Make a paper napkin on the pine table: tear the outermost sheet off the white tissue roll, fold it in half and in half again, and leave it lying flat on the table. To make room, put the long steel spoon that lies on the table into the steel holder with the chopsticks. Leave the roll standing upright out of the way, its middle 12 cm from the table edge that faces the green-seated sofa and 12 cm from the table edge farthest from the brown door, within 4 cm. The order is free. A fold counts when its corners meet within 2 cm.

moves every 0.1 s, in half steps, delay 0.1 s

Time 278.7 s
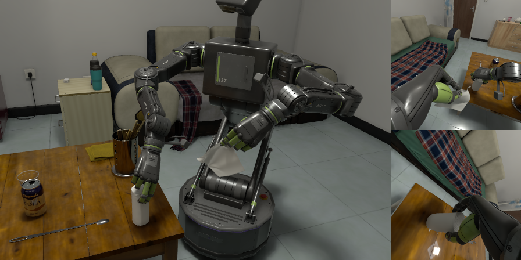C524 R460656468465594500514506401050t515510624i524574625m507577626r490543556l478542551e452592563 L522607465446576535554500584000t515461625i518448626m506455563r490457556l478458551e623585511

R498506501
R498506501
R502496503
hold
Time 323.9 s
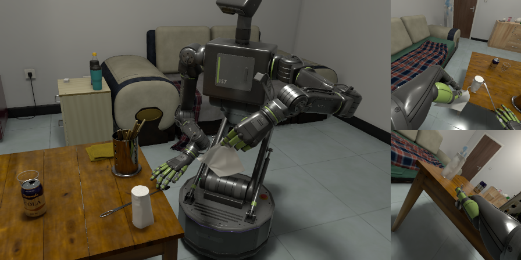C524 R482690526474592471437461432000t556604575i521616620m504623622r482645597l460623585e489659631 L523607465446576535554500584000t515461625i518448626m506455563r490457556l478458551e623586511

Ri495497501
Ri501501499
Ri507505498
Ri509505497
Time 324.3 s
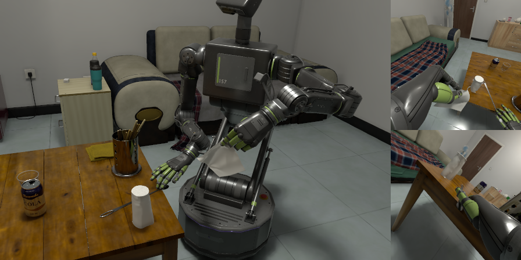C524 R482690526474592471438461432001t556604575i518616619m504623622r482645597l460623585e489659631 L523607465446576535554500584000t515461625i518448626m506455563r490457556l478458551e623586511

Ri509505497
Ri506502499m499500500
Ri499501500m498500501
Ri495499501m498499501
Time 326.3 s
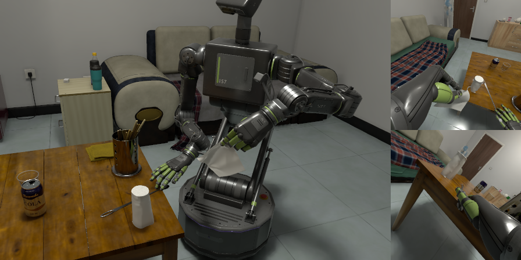C524 R482690526474592472437462432002t556604575i522617619m502624622r482645597l460623585e489659631 L522607465446576535554500584000t515461625i518448626m506455563r490457556l478458551e623586511

Ri500494503m503499499
Rm505500498
Rm506500498
R498498501500500500500i500498501m501500500
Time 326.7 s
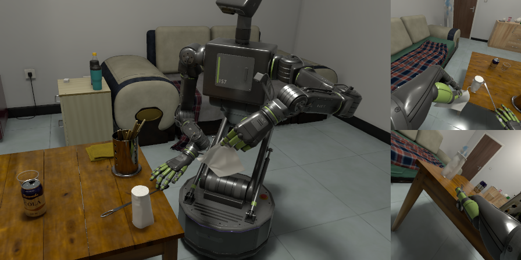C524 R481690526474592471437462432000t556604575i522615620m505623621r482645597l460623585e489659631 L522607465446576535554500584000t515461625i518448626m506455563r490457556l478458551e623586511

R499496503i500501500m498500501e491500496
R502492503i500503498e485498495
R502482503498502501500i500506497e487498494
R504476502494504506500e489498493
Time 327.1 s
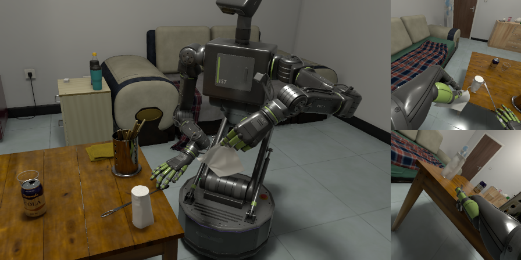C524 R482689526474592472437461432000t556604575i522615620m505623621r482645597l460623585e487659631 L522607465446576535554500584000t515461625i518448626m506455563r490457556l478458551e623586511

R509474506490508511500i500502499e489500493
R514476508486510516500i500498501e493500493
R517478508483512518500
R517482508482512520500
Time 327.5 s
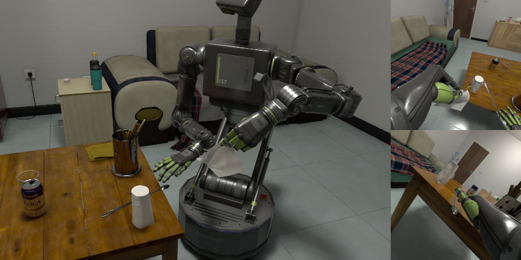C524 R484684527463587466438450440001t556604575i522616620m504623621r482645597l460623585e485659629 L522607465446576535554500584000t515461625i518448626m506455563r490457556l478458551e623586511

R517484508484510519500
R511488507485508514500
R508492505489506509500
R505494504494504506500
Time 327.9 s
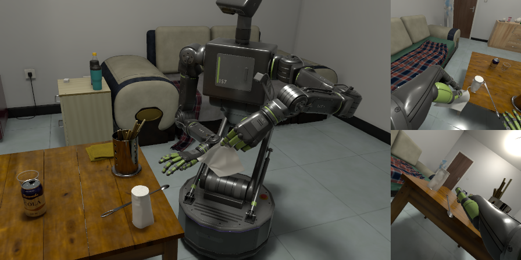C524 R486680528451577459441436451000t556604575i522614621m504623621r482645597l460623585e490659629 L522607465446576535554500584000t515461625i518448626m506455563r490457556l478458551e623586511

hold
hold
R498500501
hold
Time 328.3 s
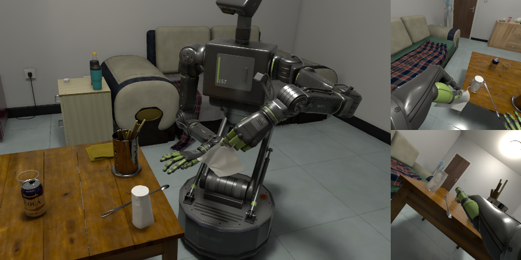C524 R487680529449575458441434453000t556604575i522614621m504623621r482645597l460623585e491659629 L522607465446576535554500584000t515461625i518448626m506455563r490457556l478458551e623586511

hold
R497500502
hold
R498500501
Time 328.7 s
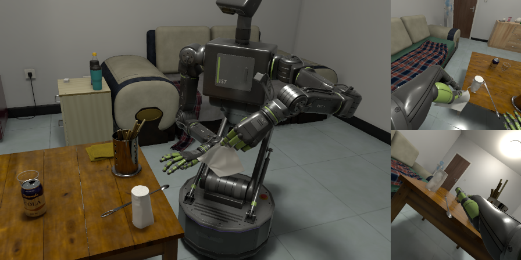C524 R487680529449575459441434453000t556604575i522614621m504623621r482645597l460623585e491659629 L522607465446576535554500584000t515461625i518448626m506455563r490457556l478458551e623586511

hold
hold
R498498501
Rt502499500i500501499
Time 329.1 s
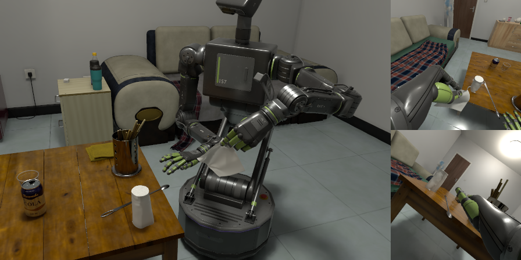C524 R487680529449575459441434453000t556604575i522615620m504623621r482645597l460623585e491659629 L522607465446576535554500584000t515461625i518448626m506455563r490457556l478458551e623586511

Rt517483510i501499501m500498501r500494507l500499501
Rt522455528i501496502m501492502r502457523l501485512
Rt503427542i501494502m501487503r505412508l510442516
Rt461412540i501493503m502487503r507410468l517421488
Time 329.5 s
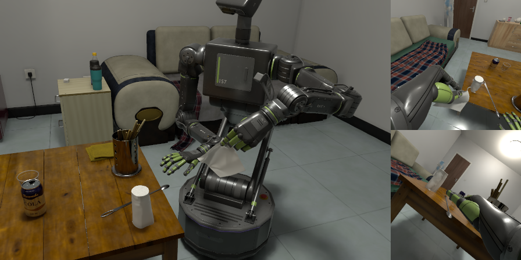C524 R487680528449575459441434453024t576575593i523611622m505618623r483616617l462612594e491659629 L522607465446576535554500584000t515461625i518448626m506455563r490457556l478458551e623586511

Rt445431523m501491502r506446449l514439461
Rt454457505r503484464l512478463
Rt477480497l504498482
Rt490491497r500499494l501500495
